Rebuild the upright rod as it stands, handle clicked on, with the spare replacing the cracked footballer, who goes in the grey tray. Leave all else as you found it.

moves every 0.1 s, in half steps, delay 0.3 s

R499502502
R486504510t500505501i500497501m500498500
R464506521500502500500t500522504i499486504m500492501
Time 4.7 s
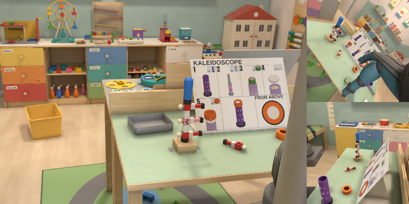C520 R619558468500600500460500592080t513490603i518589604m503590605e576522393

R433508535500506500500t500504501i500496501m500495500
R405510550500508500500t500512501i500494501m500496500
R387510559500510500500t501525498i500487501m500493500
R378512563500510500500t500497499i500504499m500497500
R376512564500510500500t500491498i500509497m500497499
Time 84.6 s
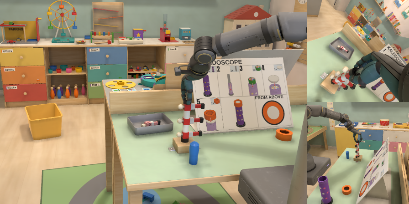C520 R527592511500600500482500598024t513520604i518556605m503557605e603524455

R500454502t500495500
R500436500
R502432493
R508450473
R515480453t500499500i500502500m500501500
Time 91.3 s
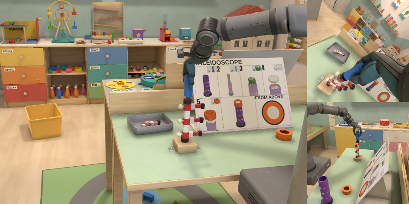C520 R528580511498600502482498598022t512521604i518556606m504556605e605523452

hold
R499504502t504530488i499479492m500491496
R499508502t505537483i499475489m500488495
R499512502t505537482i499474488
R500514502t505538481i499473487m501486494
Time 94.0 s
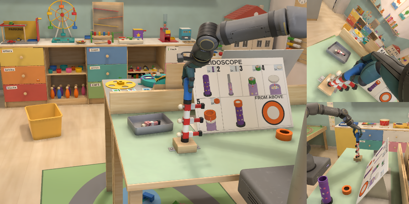C520 R528582511498600502482498598022t511520604i519555605m504555605e605523452

R500498502t500495500i500506500m500506500
R500490502t501491499i499510499m500511500
R500470502t501493500i498508500m500508500
R500450502t501497500
R500422502
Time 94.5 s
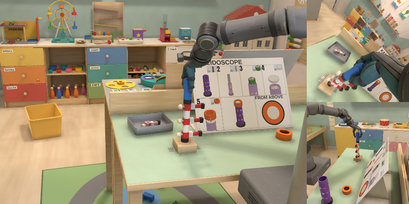C520 R528581511498600501482498598035t511514604i520562605m504562605e605523452

R504402499
R519392487
R535396475t500501500
R544414469
R542434469
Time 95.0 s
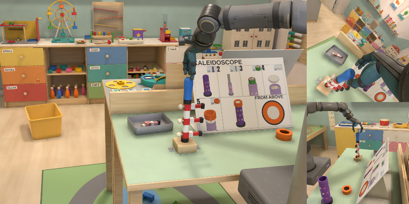C520 R529565511497600501482498598042t512511604i518567606m504566605e606523449

R532458478500500498500
R519476487
hold
hold
hold
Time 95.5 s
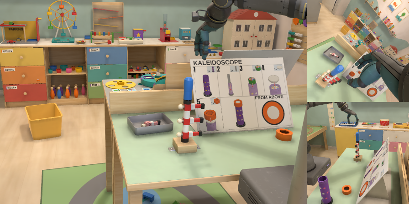C520 R536551504498600502482498598042t512512604i518567606m504566605e610522440

hold
hold
hold
hold
hold
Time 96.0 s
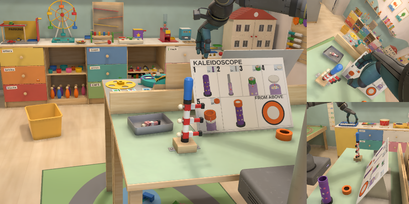C520 R537551504498600501482498598042t512512604i518567606m504566605e610522440

hold
hold
hold
hold
hold
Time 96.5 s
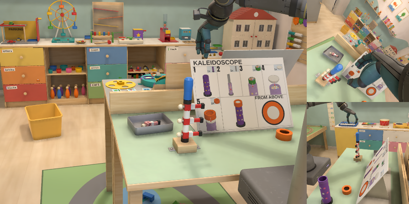C520 R537551504498600502482498598042t512512604i518567606m504566605e610522440

done
